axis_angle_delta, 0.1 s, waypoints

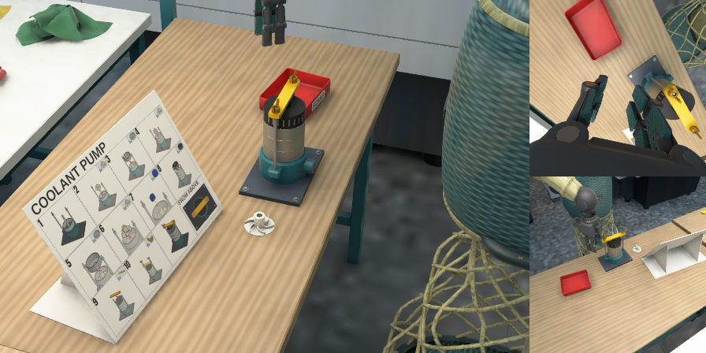R 627 -213 275, 1 -1 -100, -59 81 -1, 44. Camera 122 1357 1131, 25 -75 -61, -95 -31 0

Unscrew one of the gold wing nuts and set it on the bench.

position: -2.7 2.8 0.2; rotation: -0.01 0.01 1.00 17.8
